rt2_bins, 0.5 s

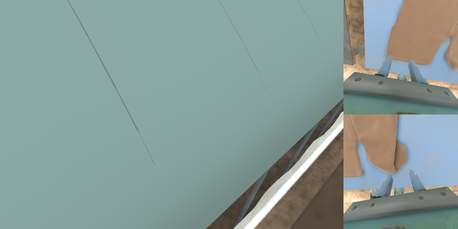R 409 -185 184, 1 0 -100, 16 -99 0, 45. L 415 245 188, 1 0 -100, -1 -100 0, 45. Base. Camera 1344 -1074 1065, -57 49 -66, 64 77 2

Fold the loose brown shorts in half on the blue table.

0 126 124 111 128 128 87 150 155 80 110 112 129 128 222 128 128 128
